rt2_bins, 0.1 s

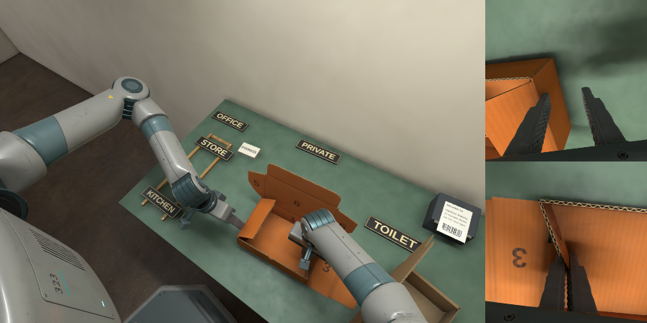R 565 -230 16, -1 2 -100, -18 98 2, 4. L 475 2 75, 28 -22 -93, -16 95 -28, 45. Base. Camera 287 -339 946, 35 46 -81, 71 -70 -9

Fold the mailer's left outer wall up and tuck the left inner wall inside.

0 128 128 128 128 128 128 255 127 132 126 122 127 129 157 128 128 128
